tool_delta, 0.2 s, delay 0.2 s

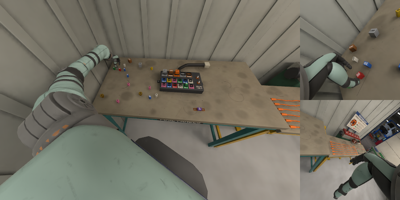R 584 198 -62, 0 100 0, 87 0 50, 81, tips 13 -10 103, 18 89 104, 3 90 105. L -274 524 689, 1 100 0, -24 0 -97, 21, tips 12 -16 105, 12 -62 105, 5 -37 62. Base. Camera 575, -2 83 55, 100 2 0

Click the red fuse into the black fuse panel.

R500500500500500500500 L502499526500499499486t500490500i500510501m500500500 B500500500
